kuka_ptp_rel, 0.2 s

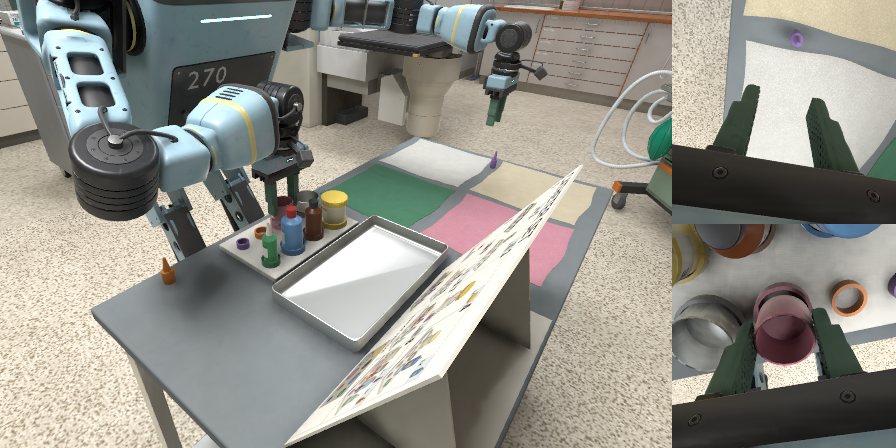R joints 89 25 -89 126 64 -96 100, 318 -57 62, 0 0 -100, -1 -100 1, 45. L joints 107 69 -86 70 89 -84 1, 514 576 135, 0 0 -100, -1 -100 0, 40. Torso joints 412. Base. Camera 837 -552 472, -51 67 -54, 78 62 3

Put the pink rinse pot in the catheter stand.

R: PTP_REL {A1 -0.10, A2 -0.17, A3 -0.12, A4 -0.20, A5 -0.17, A6 0.09, A7 0.00}
R: GRIP(42.8)
